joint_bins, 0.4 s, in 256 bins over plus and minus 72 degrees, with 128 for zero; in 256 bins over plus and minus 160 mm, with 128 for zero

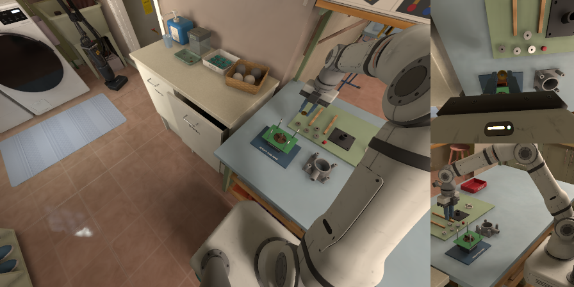R joints -25 29 90 0 61 25, 575 240 140, -1 0 -100, 0 -100 0, 22. Torso joints 489. Base. Camera -26 198 626, 38 37 -85, 69 -72 0

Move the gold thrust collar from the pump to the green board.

133 149 109 128 127 123 43 128 128 128 128
